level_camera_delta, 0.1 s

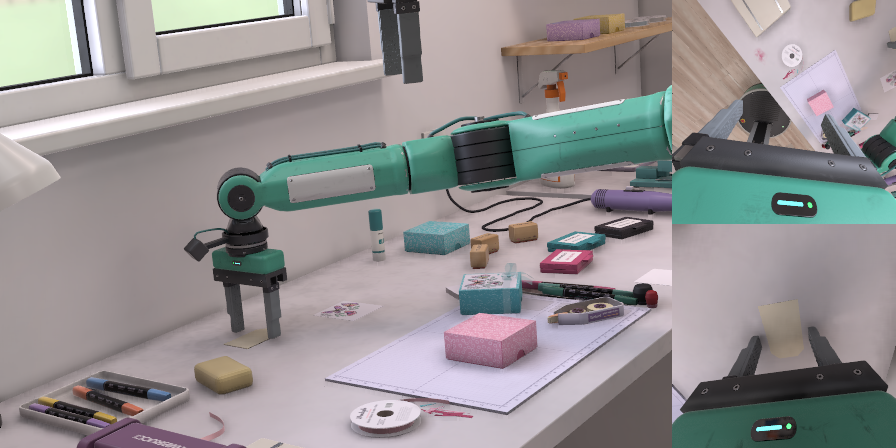R -174 514 1642, -1 100 -1, -78 0 63, 65. L 63 109 1247, 0 100 0, -13 0 99, 110. Camera 532, -2 22 98, 100 10 0

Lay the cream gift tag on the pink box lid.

R500506501500500500500 L500500500
